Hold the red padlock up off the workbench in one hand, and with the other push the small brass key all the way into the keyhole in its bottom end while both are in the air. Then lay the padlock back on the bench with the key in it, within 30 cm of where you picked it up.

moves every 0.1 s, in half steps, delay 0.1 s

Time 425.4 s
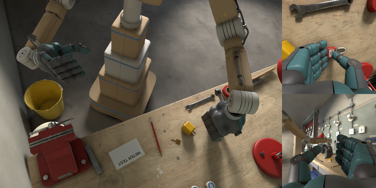C559 R460649370585456471468500405050t500460680i543536684m514536684r486536684l457536684e428651464 L608694325519598506595480526015t500524681i543483684m514483684r486483684l457483684e606629404

hold
hold
Li500502499m500502499r500502499l500502499
Lt500495498i500503499m500503499r500503499l500503499
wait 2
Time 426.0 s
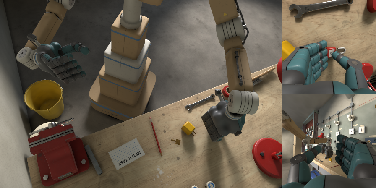C559 R460649370585456471468500405050t500460680i543536684m514536684r486536684l457536684e428651464 L608694325519598506595480526014t500524680i543484684m514484684r486484684l457484684e606630404

hold
L499498504
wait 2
Lt500489496i500505498m500504498r500504498l500505498
L501496504t500480492i500508497m500508497r500508497l500508497
L499492504t500472487i500512495m500512495r500512495l500512495
L498486502500500498500m500511496r500511496
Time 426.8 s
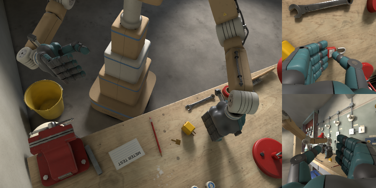C559 R460649370585456471468500405050t500460680i543536684m514536684r486536684l457536684e428651464 L608694325519598506595480526013t500524680i543485683m514485683r486485683l457485683e606630405

L494474501501500492500
L486466500502500488500
L471462498502502486500m500509497r500509497
L457460494503504490500
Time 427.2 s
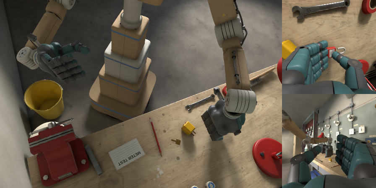C559 R460649370585456471468500405050t500460680i543536684m514536684r486536684l457536684e428651464 L607689325526596507593474525012t500524680i543486683m514486683r486486683l457486683e604630403

L438462492502506500500
L422466491498510512500
L404474495496514527500
L395480501497514535500
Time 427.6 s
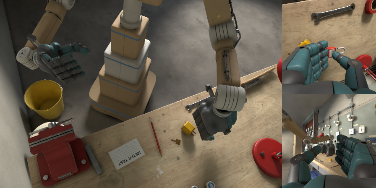C559 R460649369585456471468500405050t500460680i543536684m514536684r486536684l457536684e428651464 L592682322522597505595477519012t500524680i543486683m514486683r486486683l457486683e597630400

L392488509500514540500
L389490516502516542500
L390490525504516544500
L392484533504514544500
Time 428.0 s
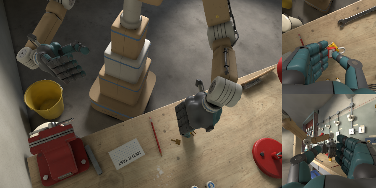C559 R460649370585456471468500405050t500460680i543536684m514536684r486536684l457536684e428651464 L567681324494600504600506508012t500524680i543486683m514486683r486486683l457486683e596631399

L399474540504514546500
L403464544506514546500
L407452545507514548500
L411442545507514548500
